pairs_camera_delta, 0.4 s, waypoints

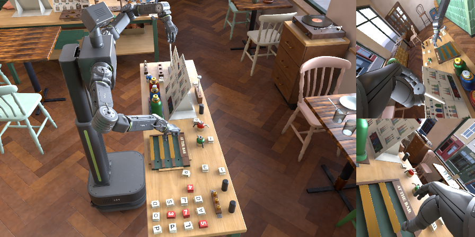R -40 103 1638, 1 74 67, 80 -41 44, 62, tips 13 2 105, 20 77 105, 5 77 105, -8 34 55, -18 33 50. L -50 -495 1836, 2 74 67, -54 -55 63, 21, tips 12 -20 105, 21 -55 106, 6 -54 105, -9 -35 47, -18 -35 43. Base. Camera 1312, -1 -75 -66

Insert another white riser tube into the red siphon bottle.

R: position x=+0 y=+0 z=+0 rotation rx=-0.1 ry=+0.0 rz=+0.0 grip=+1 thumb thumb_x=+0 thumb_y=+0 thumb_z=+0 index index_x=+0 index_y=+0 index_z=+0 middle middle_x=+0 middle_y=+0 middle_z=+0 ring ring_x=+0 ring_y=+0 ring_z=-1 little little_x=+0 little_y=+0 little_z=+0 | L: position x=-110 y=+63 z=+5 rotation rx=+0.0 ry=+9.5 rz=+9.2 grip=-15 thumb thumb_x=+2 thumb_y=-16 thumb_z=-4 index index_x=-2 index_y=+9 index_z=-3 middle middle_x=+0 middle_y=+6 middle_z=-2 ring ring_x=+0 ring_y=+0 ring_z=+0 little little_x=+1 little_y=+1 little_z=+1 | base forward=+0 left=+0 turn_left=+0.0
